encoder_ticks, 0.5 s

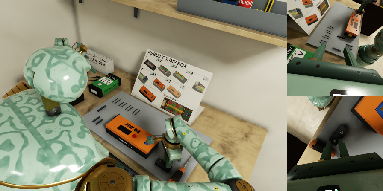R joints 93 48 -93 122 -129 103 -105, 410 -185 62, -2 1 -100, 55 84 0, 22. L joints 34 46 23 93 161 -150 -172, 454 401 201, 25 -77 -58, -95 -30 0, 54. Torso joints 285. Base. Camera -56 -440 804, 59 52 -61, 69 -72 5
3108,2599,987,3436,586,3214,856,22,2437,2572,2311,3111,3876,341,94,54,285,0,0,2048

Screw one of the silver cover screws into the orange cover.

3100,2597,978,3438,566,3207,866,22,2437,2572,2311,3111,3876,341,94,54,285,0,0,2048
